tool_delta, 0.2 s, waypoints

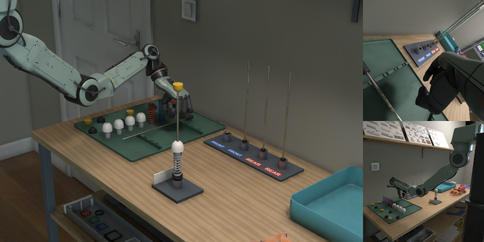R -13 873 2001, -4 98 -17, 85 -6 -52, 7, tips 22 37 128, 24 75 131, 8 53 90, -13 48 80. Base. Camera 947, 0 40 92, 100 -1 0

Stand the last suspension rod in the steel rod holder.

R505480505510511510501t500500500i500500500m500500499r500500500 B500500500
